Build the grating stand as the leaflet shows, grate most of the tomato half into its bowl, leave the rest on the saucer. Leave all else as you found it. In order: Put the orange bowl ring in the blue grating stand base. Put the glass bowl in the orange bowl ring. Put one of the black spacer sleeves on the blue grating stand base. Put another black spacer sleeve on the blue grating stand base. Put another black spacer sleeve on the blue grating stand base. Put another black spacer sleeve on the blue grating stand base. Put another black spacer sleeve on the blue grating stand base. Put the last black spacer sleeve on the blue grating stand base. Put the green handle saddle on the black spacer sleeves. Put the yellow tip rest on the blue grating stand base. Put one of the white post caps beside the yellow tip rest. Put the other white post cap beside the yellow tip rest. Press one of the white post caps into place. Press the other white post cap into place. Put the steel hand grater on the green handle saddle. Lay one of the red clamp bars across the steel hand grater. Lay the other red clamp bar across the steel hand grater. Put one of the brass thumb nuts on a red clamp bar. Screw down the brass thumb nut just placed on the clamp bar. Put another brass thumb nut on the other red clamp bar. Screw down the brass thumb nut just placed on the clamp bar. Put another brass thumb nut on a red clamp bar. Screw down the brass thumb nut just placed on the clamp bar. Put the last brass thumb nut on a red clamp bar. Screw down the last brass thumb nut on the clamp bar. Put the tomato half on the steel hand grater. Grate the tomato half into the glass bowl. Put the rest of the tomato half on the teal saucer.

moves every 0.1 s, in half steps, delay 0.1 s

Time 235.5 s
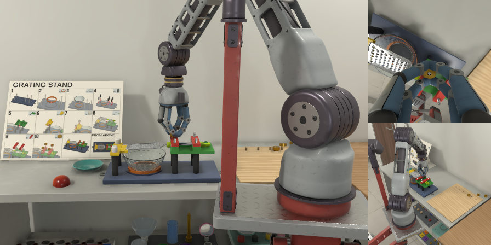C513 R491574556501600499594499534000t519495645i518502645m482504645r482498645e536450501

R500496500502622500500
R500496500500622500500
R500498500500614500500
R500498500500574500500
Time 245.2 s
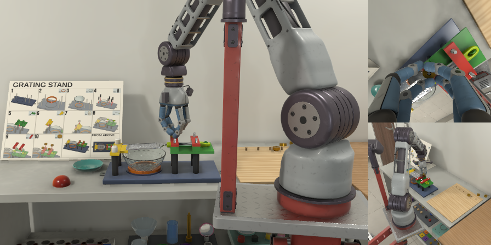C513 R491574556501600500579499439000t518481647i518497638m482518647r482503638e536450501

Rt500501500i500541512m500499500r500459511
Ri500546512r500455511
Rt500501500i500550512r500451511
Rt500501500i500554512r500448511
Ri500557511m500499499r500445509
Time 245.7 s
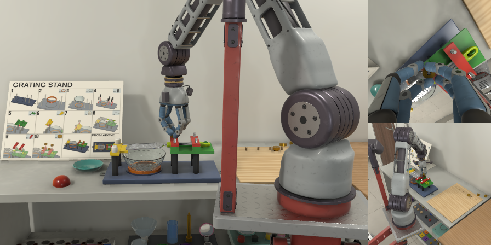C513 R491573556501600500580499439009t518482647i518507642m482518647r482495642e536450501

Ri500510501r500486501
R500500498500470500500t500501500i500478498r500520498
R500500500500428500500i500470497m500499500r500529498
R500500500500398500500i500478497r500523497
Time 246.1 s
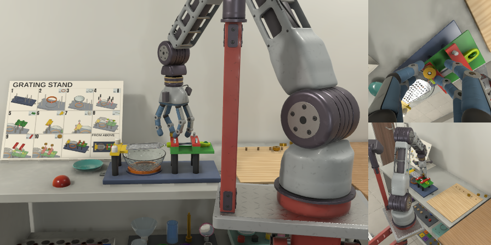C513 R491574556501600500586499450034t518483647i518533650m482517646r482466649e536450501

R500500500500390500500
R500500500500388500500
R500500500500390500500
R500500500498420500500
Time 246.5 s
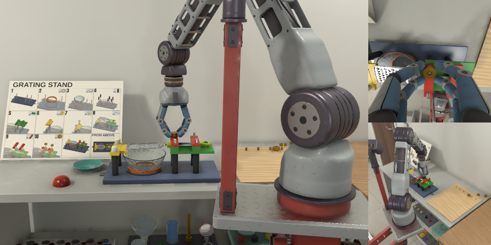C513 R491574556501600500597499523018t518483647i518517647m482516647r482483647e536450501

R500500500498460500500
hold
hold
R500500500500502500500t500502500i500498500m500499500
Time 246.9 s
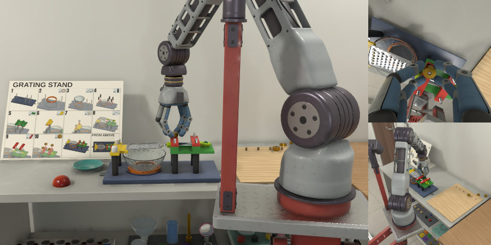C513 R491574556501600499587500549018t518483647i518517647m482516647r482483647e536450501

R500500500500504500500t500505500i500495500m500496500r500504500
Rt500506500i500494500m500495500r500505500
R500500500500504500500t500506500i500494500m500495500r500505500
Rt500506500i500494500m500495500r500505500
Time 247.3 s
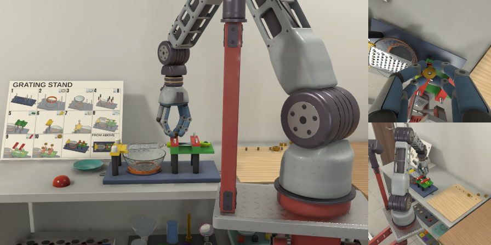C513 R491574556501600499588500547009t518488647i518513647m482513647r482486647e536450501

R500500500500510500500t500506500i500494500m500495500r500505500
R500500500500546500500t500501499i500494499m500495500r500505500
R500500500500586500500t500500499i500499499m500499500r500505500
R500500500500608500500t500514493i500481490m500481490r500517491
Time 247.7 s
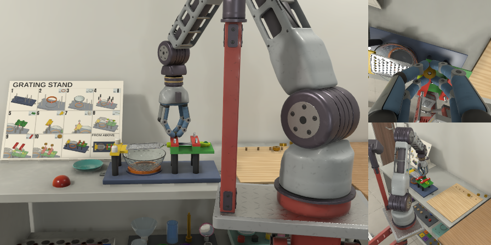C513 R491574556501600499596499528000t519492647i518508647m482510648r482491647e536450501

R500500500502614500500t500526485i500466477m500466477r500532478
R500500500502614500500t500534477i500457464m500456464r500540465
R500496500500606500500t499529481i500464471m500462471r500533474
R500496502500570500500t499532477i500462467m500458466r500534471
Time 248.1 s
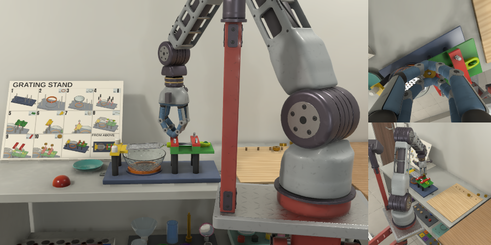C513 R491574556501600500588500452000t519494646i518501644m482506645r482500643e536450501

R500498502500532500500i500463468
hold
hold
Rr500533472
hold
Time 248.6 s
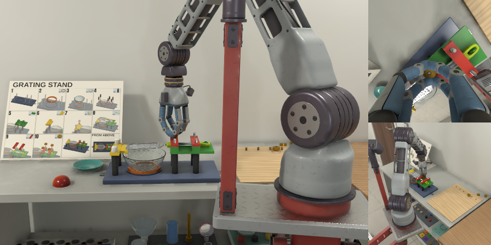C513 R491574556501600500576500436000t519493646i518501644m482508646r482501642e536450501

Rm500456464
Rt499531480i500466473m500459469r500530477
R500498502498500500500t499516490i500483488m500476485r500514491
R500498502498498500500t499498498i500506500m500499497r500492502
R500498502500496500500t499491500i500516503m500508500r500482504
R500496502500496500500t499491500i500517503m500508500r500478505
Ri500519505r500475507
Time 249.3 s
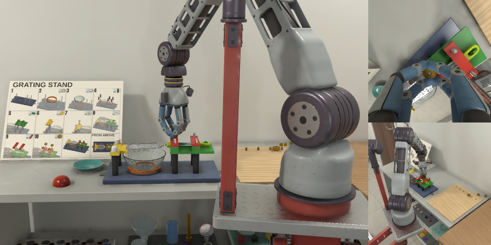C513 R491574556501600500578499438000t519488646i518502642m482512646r482501641e536450501

Ri500519505r500473508
Ri500507502m500501501
Rt500501500i500500499r500499500
R502498500t500497500i500500499m500503500r500504499
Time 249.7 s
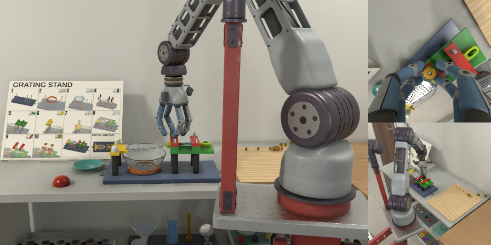C513 R491574556501600500579499438023t518482646i518521648m482518647r482474648e536450501

R504480500500498500500t500494500i500503499m500506499r500502498
R512462505500492500500t500491500i500507500m500509499r500496499
R541464520500470502500m500507500
R574482537500446500500
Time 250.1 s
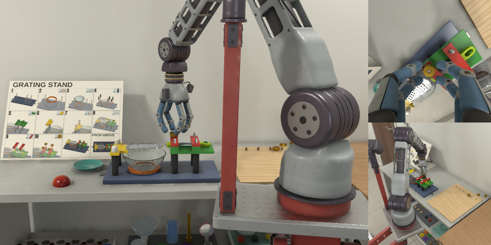C513 R492570557501600500580499440030t518477646i518523646m482522646r482477646e538448499

R598500549500430500500i500502500
R602508551500424500500
R606512553500424500500
R604512553500422498500
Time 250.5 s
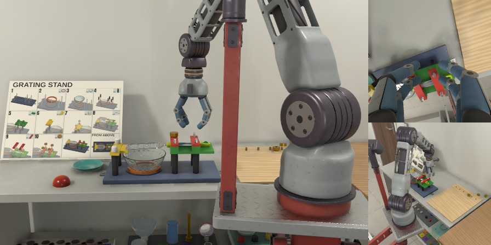C513 R512569567500600499599500486037t518473646i518527647m482526647r482473646e548447503

R606512553500422498500
R604512551500422500500
R604512551500422500500
R604514553502422500500
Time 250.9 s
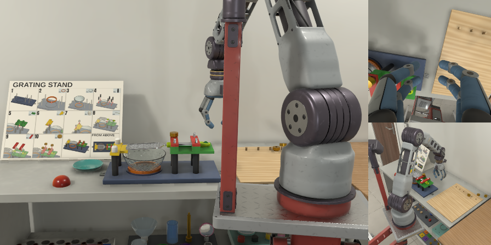C513 R531571576500600499595500532037t518473646i518527647m482526647r482473646e554448508

R606512553502422500500
R606514551502424498500
R604512551500422498500
R604512551500422498500
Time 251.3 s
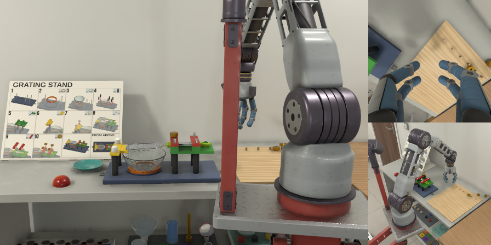C513 R552574586500600499565501576037t518473646i518527647m482526647r482473646e563451515

R604512553500422500500
R604514553502424500500
R602518553502424500500
R598524549500428498500
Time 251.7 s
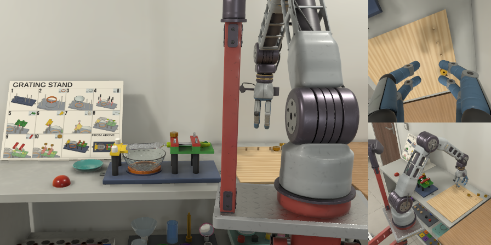C513 R573576597500600499517501599037t518473646i518527647m482526647r482473646e572456523

R580546540500438498500
R561566529500454500500
R533568516502474500500
R514554509
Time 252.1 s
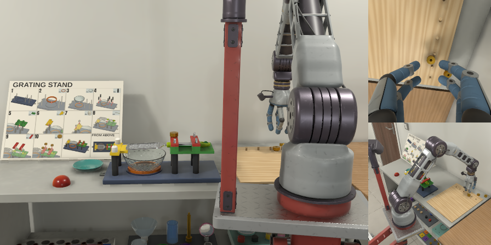C513 R589585605500600499474501596037t518473646i518527647m482526647r482473646e580464532

R500532502502498498500
R500518500
hold
R500502500
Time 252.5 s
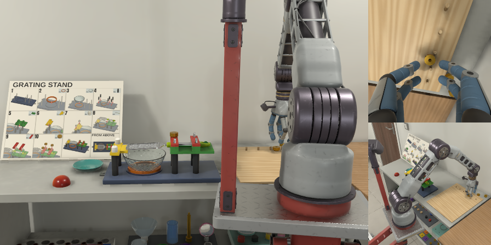C513 R591593606500600500469500595037t518473646i518527647m482526647r482473646e582468535

hold
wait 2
R500516502
R500534502
R500542502
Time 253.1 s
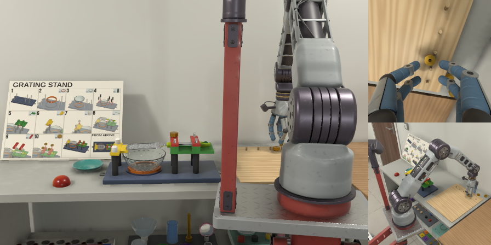C513 R591593606500600500470500595037t518473646i518527647m482526647r482473646e582469536

R500534500500498500500
R500522500
hold
hold
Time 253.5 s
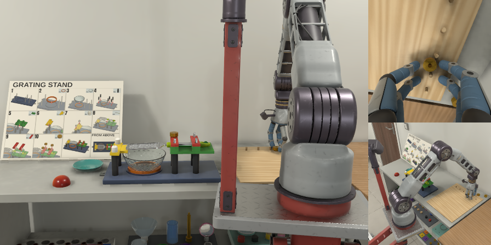C513 R591601606500600499469501595037t518473646i518527647m482526647r482473646e582473539

Rt500501500i500498500m500498500r500501500
Rt500504500i500495500m500495500r500505500
Rt500508500i500491500m500491500r500508500
Rt500510500i500495500m500495500r500510500
Rt500504500i500495500m500495500r500505500
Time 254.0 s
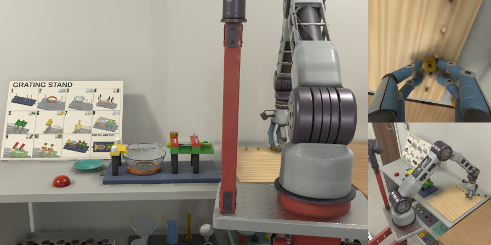C513 R591601606500600500469500595027t518479646i518521647m482521647r482478646e582473539

Rt500499500i500499500m500496500r500505500
Rt500504498i500490496m500491497r500506497
Rt500512496i500482493m500484494r500515494
R500496500t500517493i500477490m500479490r500519491
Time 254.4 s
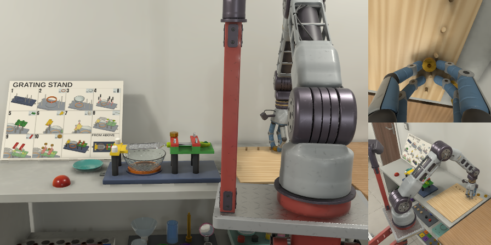C513 R591601606500600500469500595022t518480646i518519646m482514645r482485645e582473539

R500480500m500485492
R500456500t500517493i500477491m500490495r500510496
R498424500
R496404496500496500500
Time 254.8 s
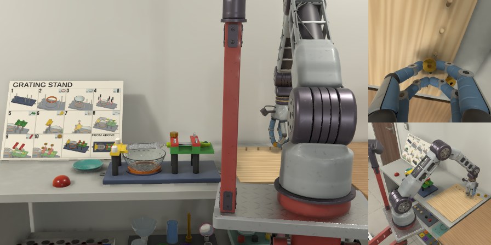C513 R591595606500600500469500595020t518482646i518518646m482505641r482494642e582471537

R483396485500480500500t500516494
R465404472498462500500
R442424455498438500500
R429448443498420500500
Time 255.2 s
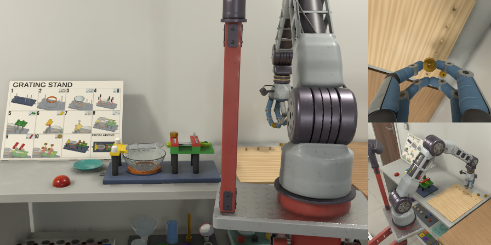C513 R586575603500600500452500588020t518482646i518518646m482505642r482494642e579460527

R417472434500408500500
R413488432500404500500
R411496430498404500500
R413496430498402502500
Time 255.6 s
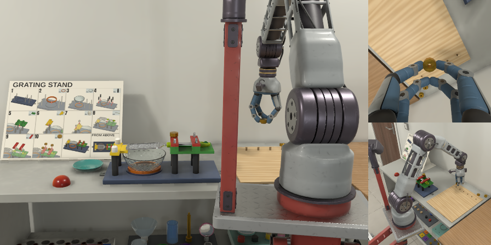C513 R570570589501600500409501542020t518482646i518518646m482505642r482494642e571451515

R413496430498402502500
R413496430500402502500
R411498430500402500500
R411496428500402500500
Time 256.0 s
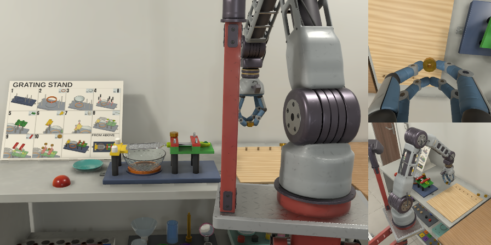C513 R552569575500600500403500475020t518482646i518518646m482505642r482494642e564446506

R411496430498402500500
R413496430498402502500
R413498430498402502500
R413496430500402502500
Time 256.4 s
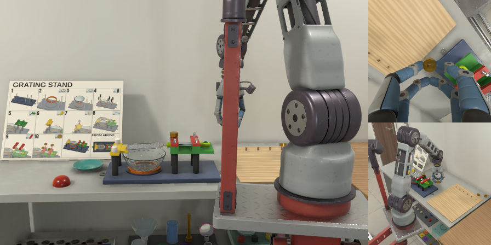C513 R534569561501600500441500419020t518482646i518518646m482505642r482494642e558442497

R411496430500402500500
R413496430500402500500
R413496432498404500500
R419498434498410502500
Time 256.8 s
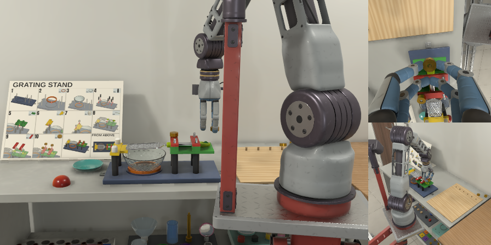C513 R517568546501600500506500400020t518482646i518518646m482505642r482494642e553440489

R436504449498430502500
R461510468500454502500
R481512487500478502500
R490506494500490500500
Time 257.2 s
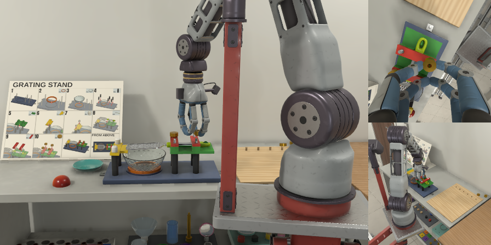C513 R505569538501600500549500413020t518482646i518518646m482505642r482494642e548440486

hold
hold
hold
hold
R500506500
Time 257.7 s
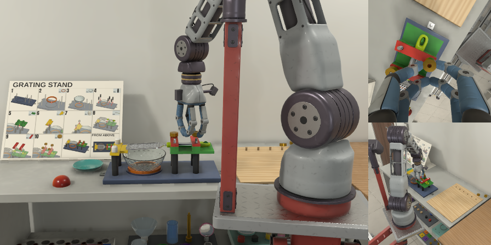C513 R504570537501600500551499414020t518482646i518518646m482505642r482494642e547441486

R500512500
R500516500
R500514500
R500514500
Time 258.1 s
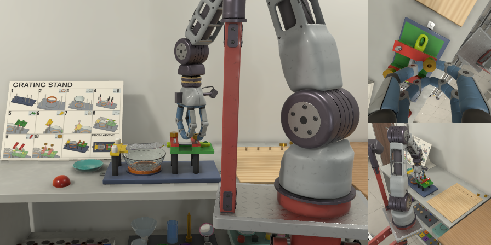C513 R504572537501600500550499414020t518482646i518518646m482505642r482494642e546441487

R500512498
R500508498
hold
R500502500
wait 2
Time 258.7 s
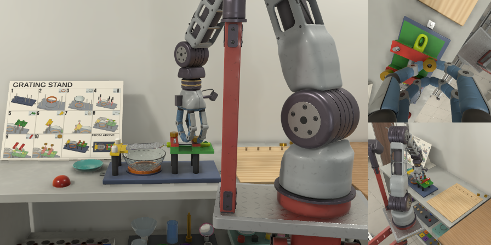C513 R504574537501600500550500414020t518482646i518518646m482505642r482494642e545442488

R498502506500546500500
R497502514500594500500
R499502518500620500500
R501502518500622502500
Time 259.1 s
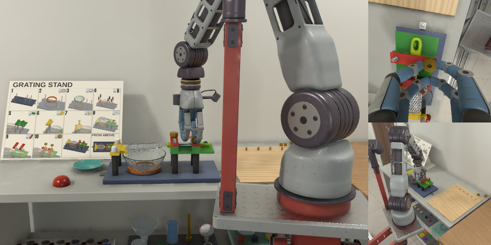C513 R504574539501600500512500401020t518482646i518518646m482505642r482494642e545442489

R505502516500622502500
R509500516500622500500
R511502513498624500500
R516502511500624500500
